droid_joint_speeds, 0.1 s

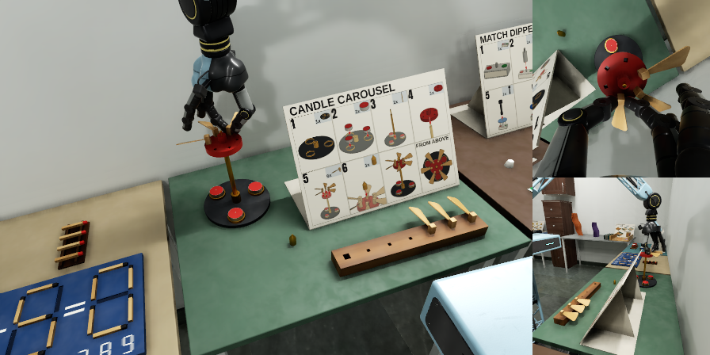R joints -37 42 -7 87 5 48 -27, 713 403 231, 6 2 -100, 56 83 5, 6, tips 0 -17 176, 30 99 175, 0 13 178, -30 94 176. Torso joints 577. Camera -7 419 653, 76 -9 -64, -20 -97 -10

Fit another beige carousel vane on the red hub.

[0.10, 0.04, 0.14, -0.08, -0.09, 0.02, -0.38, 1.00, 0.000, 0.000, 0.000, 0.000, 0.000, 0.000, 0.000, 0.000, 0.000, 0.000, 0.000, 0.000, 0.000]
